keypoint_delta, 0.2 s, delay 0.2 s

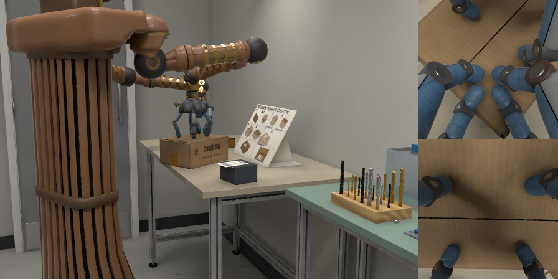R -82 325 2187, 1 100 0, 99 -1 11, 116, tips 0 -70 179, 69 0 179, 3 66 179, -68 -2 178. L -40 320 2307, 1 76 -65, -70 -45 -55, 18, tips 0 19 179, 20 0 179, 2 -19 178, -17 2 178. Base. Camera 467, 0 16 99, 100 0 0

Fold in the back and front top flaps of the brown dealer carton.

R503504500493499499502501499t500500500i501500500m495503501r496504501 L499477521460489486532523531t500515500i513500500m486465503r467487503 B500500500
